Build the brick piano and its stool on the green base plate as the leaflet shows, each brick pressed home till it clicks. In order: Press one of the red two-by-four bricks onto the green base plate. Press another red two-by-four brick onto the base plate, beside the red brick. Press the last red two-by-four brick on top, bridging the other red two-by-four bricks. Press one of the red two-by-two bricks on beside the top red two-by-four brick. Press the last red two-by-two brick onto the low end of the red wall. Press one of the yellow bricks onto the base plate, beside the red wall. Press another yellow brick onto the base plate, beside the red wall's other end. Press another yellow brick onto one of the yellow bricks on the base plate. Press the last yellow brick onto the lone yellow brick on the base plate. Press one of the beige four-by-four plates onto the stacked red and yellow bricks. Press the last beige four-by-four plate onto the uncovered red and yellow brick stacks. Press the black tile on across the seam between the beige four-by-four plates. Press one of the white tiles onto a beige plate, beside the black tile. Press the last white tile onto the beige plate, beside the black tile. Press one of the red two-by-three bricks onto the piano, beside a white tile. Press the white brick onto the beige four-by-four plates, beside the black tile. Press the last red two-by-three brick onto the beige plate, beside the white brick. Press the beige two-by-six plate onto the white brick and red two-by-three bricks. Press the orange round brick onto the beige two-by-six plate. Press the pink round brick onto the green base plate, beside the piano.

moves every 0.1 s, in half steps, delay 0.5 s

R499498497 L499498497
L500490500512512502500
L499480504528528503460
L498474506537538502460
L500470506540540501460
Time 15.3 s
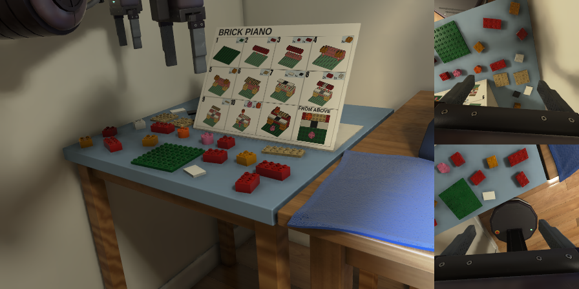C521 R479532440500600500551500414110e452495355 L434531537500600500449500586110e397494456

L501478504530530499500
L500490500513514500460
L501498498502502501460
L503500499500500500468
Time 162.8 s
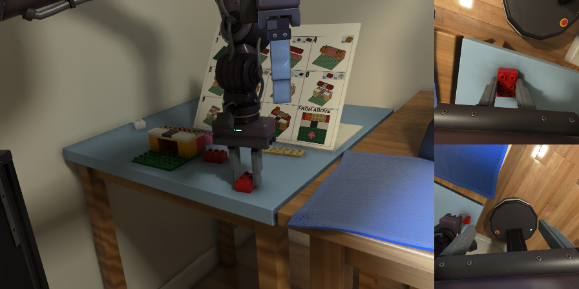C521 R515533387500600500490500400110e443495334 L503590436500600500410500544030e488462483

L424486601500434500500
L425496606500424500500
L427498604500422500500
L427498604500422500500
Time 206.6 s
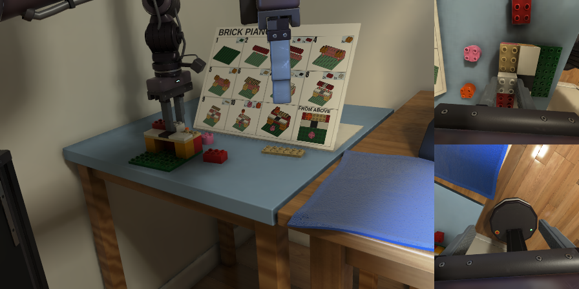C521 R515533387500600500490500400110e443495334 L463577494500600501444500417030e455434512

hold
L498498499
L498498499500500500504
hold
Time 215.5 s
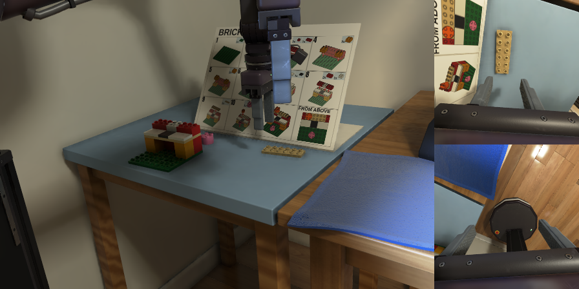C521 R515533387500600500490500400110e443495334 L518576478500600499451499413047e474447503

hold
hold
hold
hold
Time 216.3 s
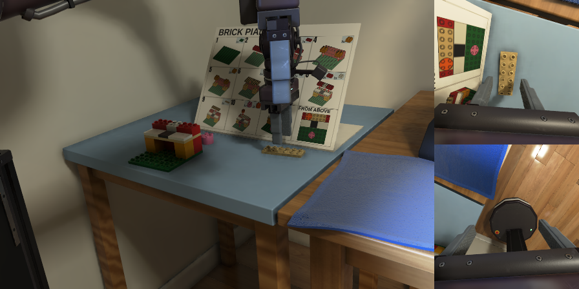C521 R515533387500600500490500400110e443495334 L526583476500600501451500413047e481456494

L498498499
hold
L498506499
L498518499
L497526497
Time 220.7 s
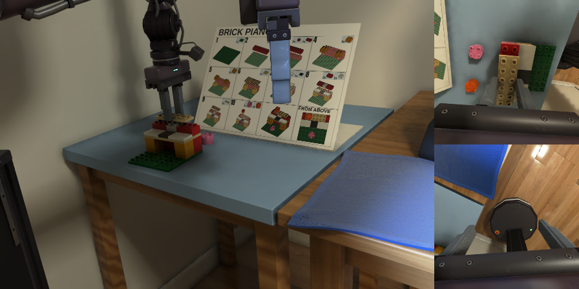C521 R515533387500600500490500400110e443495334 L463571493500600500444500417031e453428513

L498530499
L498536499
hold
hold
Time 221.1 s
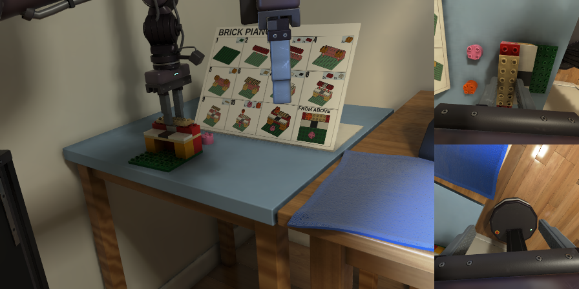C521 R515533387500600500490500400110e443495334 L463573493500600500444500417031e454430513

L498514499
L498500499
L498498499
hold
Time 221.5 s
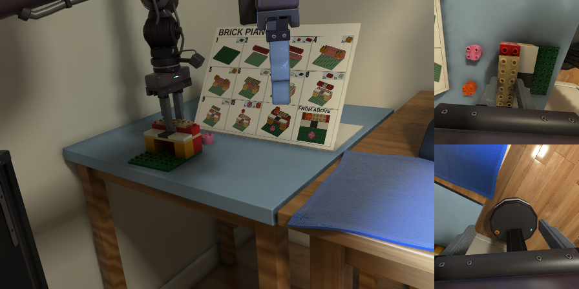C521 R514533386500600500490500400110e443495334 L463574493500600501444501417031e454432513

hold
hold
hold
hold
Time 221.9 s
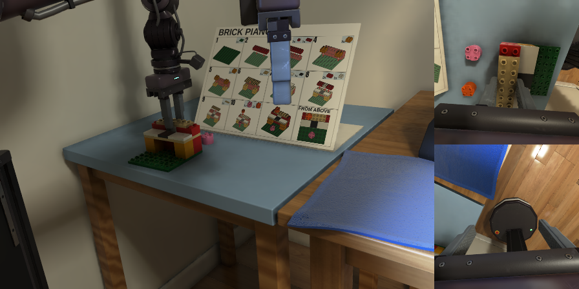C521 R515533387500600500490500400110e443495334 L463575494500600500444500417031e454432513

L499498497500500500513
hold
hold
hold
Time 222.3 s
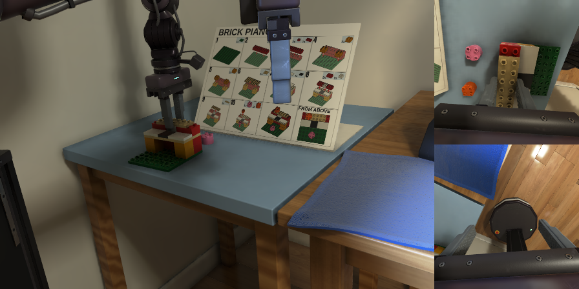C521 R515533387500600500490500400110e443495334 L463575494500600500444500417031e454432513

hold
hold
L498498499500500500503
hold
L498486499
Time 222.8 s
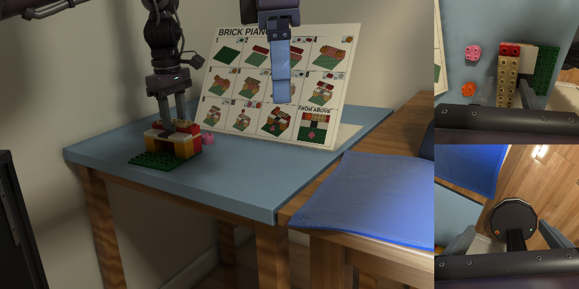C521 R515533387500600500490500400110e443495334 L463575493500600500444500417044e454432513

L496462499
L497452520
L499460559500498500500
L501484591500494500500
L503516611500492500500
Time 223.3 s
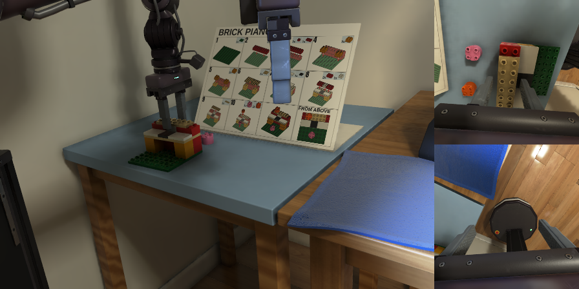C521 R515533387500600500490500400110e443495334 L463574493500600500444500417047e454432513

L503546598500492500500
L501566559
L501566523e530568487
L496552505
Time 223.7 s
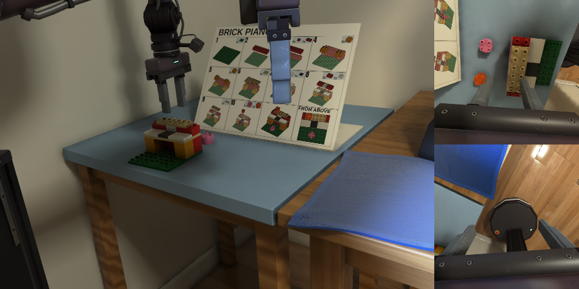C521 R515533387500600500490500400110e443495334 L463566502500600500445500417047e451423514

L501528498
L494510498
hold
hold
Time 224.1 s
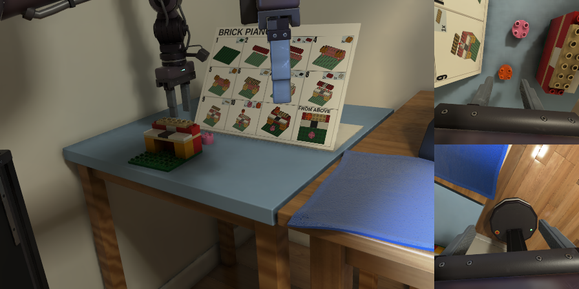C521 R515533387500600500490500400110e443495334 L464577520500600500448500414047e453430513

hold
L499514497
L499526497
L499528497
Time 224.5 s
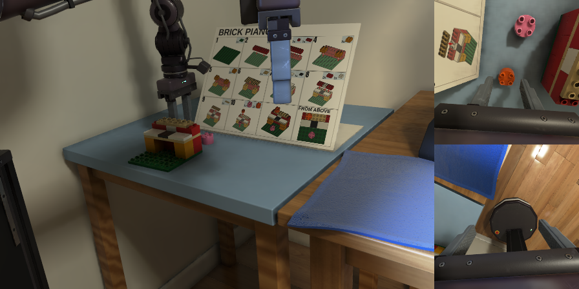C521 R515533387500600500490500400110e443495334 L464583520500600500448500414047e457438511

L498522499500500500460
L499512497500500500460
L499502497500500500460
hold
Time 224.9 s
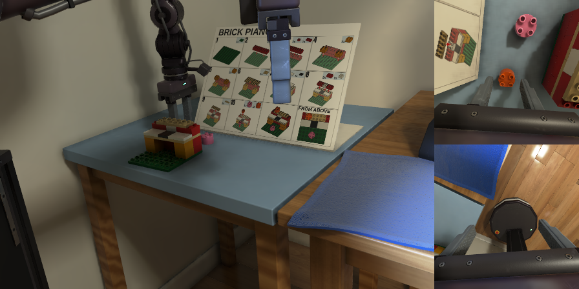C521 R515533387500600500490500400110e443495334 L464585520500600500448500414047e457439511

L498498499500500500466
hold
L499494497
L497478497
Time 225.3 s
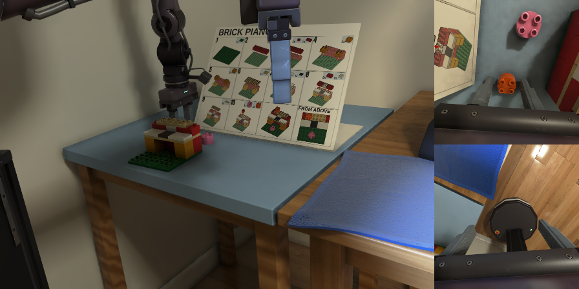C521 R515533387500600500490500400110e443495334 L464590520500600500448500414041e458445509

L497458495
L494432485501502498500
L489414471501504498500
L478418446500506500500
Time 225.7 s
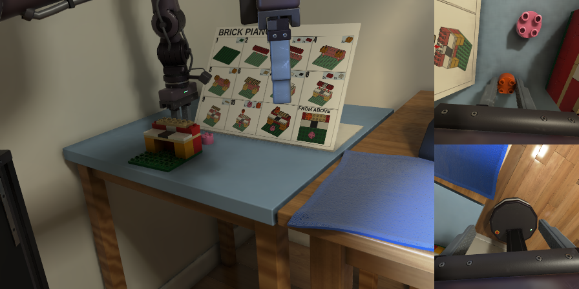C521 R515533387500600500490500400110e443495334 L464589520500600500448500414030e459445509

L472434425499506502500
L475456422500506500500
L478474432
L482492452
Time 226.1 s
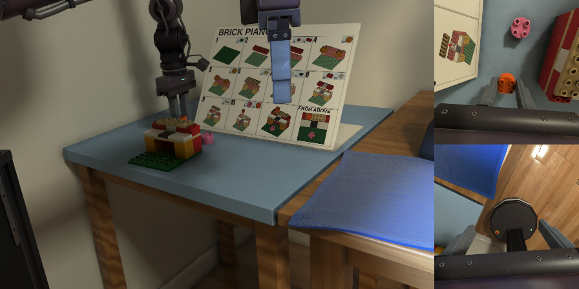C521 R515533387500600500490500400110e443495334 L463578518500600501447501415030e456436512

L487504470
hold
L496500494
hold
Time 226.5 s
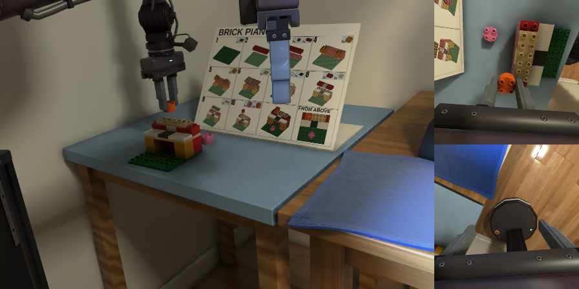C521 R515533387500600500490500400110e443495334 L458566503500600501444501417030e450422514

hold
L498504499
L498510499
L498512499
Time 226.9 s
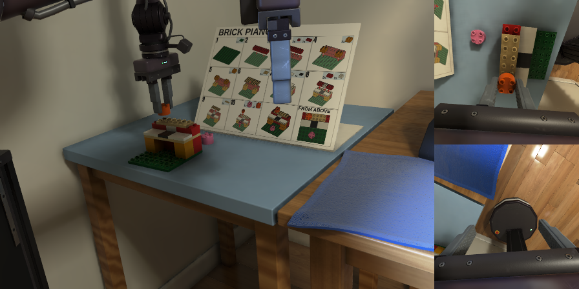C521 R515533387500600500490500400110e443495334 L456566498500600501444501417030e450423514

L498510499
L498508499
L499508497
L499512497
